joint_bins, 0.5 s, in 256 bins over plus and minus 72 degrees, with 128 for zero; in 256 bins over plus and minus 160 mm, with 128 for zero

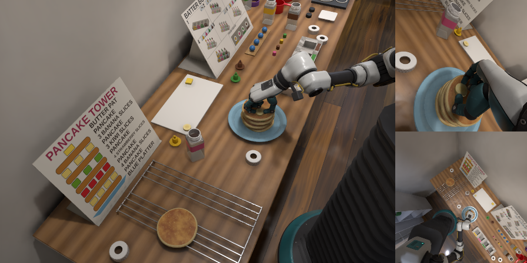R joints -14 31 123 14 -71 28, 382 -346 941, 1 0 -100, 98 -19 1, 13, tips 17 26 107, 17 64 108, 7 43 73, -10 40 65, -21 39 58. Torso joints 455. Base. Camera 658 367 1760, -5 -63 -77, -99 13 -4

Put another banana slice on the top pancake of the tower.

128 128 128 128 128 128 30 128 128 128 128 129 128 128 128 128 128 128 128 128 128 128 128 128 128 128
